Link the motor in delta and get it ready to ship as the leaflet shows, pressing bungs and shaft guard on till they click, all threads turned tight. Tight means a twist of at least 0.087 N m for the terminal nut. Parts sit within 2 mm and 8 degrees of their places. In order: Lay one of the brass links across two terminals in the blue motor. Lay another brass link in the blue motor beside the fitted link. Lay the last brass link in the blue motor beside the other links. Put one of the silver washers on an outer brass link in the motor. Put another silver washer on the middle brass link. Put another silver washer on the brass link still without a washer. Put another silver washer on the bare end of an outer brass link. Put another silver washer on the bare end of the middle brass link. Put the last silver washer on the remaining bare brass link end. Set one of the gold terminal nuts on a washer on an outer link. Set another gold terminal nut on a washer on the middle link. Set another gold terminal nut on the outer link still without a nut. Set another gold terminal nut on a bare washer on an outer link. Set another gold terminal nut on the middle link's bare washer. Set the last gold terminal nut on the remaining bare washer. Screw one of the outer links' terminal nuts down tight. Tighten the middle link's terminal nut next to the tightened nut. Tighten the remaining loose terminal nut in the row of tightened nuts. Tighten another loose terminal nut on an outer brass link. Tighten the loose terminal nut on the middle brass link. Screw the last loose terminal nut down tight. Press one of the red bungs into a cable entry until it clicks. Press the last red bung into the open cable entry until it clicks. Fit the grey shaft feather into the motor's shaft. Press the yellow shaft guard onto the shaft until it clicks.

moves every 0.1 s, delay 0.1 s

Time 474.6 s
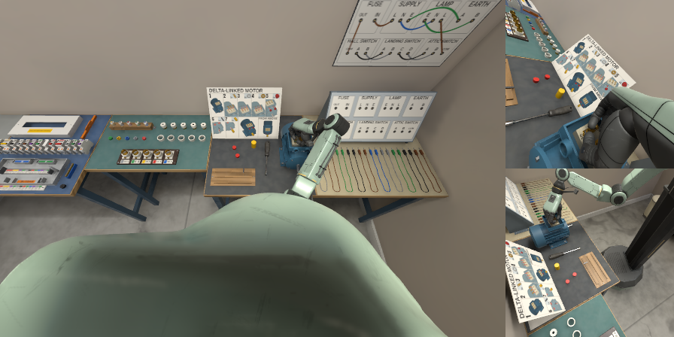C562 R556681389497600505446495584002t523540628i524570631m508553586r486549578e535647293

Rt490502500i509497500
Rt489505500i509495500
Rt494506500i505495500
Rt499506499i500495499
Rt503507499i497494498
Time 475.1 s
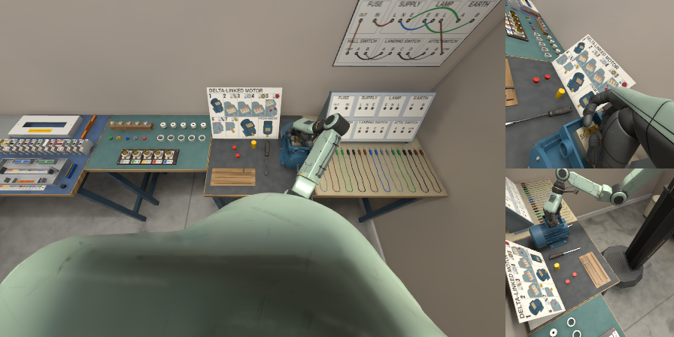C562 R556681389497600505446495584000t512544628i535566631m508553586r486549578e535647293

Rt505506499i496494498
Rt505503500
hold
Rt505502499i496497498
Rt506502498i495498498
